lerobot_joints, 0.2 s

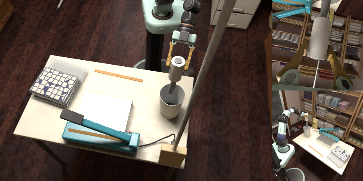R joints -7 21 77 -43 38 56, 538 -38 1118, 76 -34 -55, 41 91 2, 50. Torso joints 683. Camera 1075 -244 1891, -50 4 -87, 12 99 -2
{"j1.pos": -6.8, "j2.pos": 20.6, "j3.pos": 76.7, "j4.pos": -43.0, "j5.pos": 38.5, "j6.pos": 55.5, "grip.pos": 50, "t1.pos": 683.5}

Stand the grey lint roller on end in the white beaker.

{"j1.pos": -5.7, "j2.pos": 24.8, "j3.pos": 78.9, "j4.pos": -43.8, "j5.pos": 34.8, "j6.pos": 58.1, "grip.pos": 40, "t1.pos": 683.5}
